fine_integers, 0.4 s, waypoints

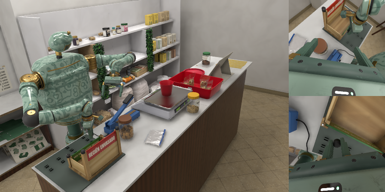R 386 -122 109, 1 0 -100, 64 -77 1, 22. L 388 90 307, 31 -62 -72, -90 -45 0, 110. Base. Camera 1396 -817 942, -56 70 -44, 79 61 -5
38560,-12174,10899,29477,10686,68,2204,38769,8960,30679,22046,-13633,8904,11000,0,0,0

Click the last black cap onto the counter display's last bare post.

41359,-6861,12758,29478,10687,117,0,38845,8997,30690,22039,-13630,8902,11000,-4,1,-1
